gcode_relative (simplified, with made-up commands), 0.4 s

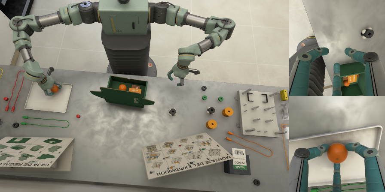R 423 -479 30, 0 0 -100, 72 69 0, 46, tips 0 -30 146, 28 16 146, -27 16 146. L 416 310 160, 14 -1 -99, 96 26 13, 44, tips 0 30 147, 26 -15 147, -26 -15 147. Base. Camera 830 87 1149, -30 2 -95, 1 100 2

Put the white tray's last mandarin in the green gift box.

T1 G91 G1 X-0.1 Y0.2 Z8.8 A0.0 B0.0 C0.0 S31.1
T2 G91 G1 X0.0 Y0.0 Z0.0 A0.0 B0.0 C0.0 S44.2
